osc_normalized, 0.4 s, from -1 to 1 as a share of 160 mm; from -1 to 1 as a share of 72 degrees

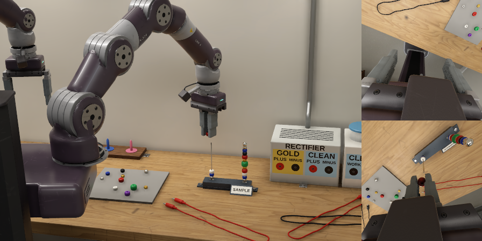R 426 -501 180, 0 0 -100, -65 -76 0, 15. L 351 -5 316, 0 0 -100, 0 -100 0, 94. Base. Camera -1230 -461 823, 94 2 -34, 1 -100 -3

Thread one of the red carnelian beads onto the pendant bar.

[-0.004, -0.033, 0.001, -0.001, 0.000, -0.007, 0.73, -0.001, 0.003, 0.000, 0.000, 0.000, 0.000, -1.00, 0.000, 0.000, 0.000]
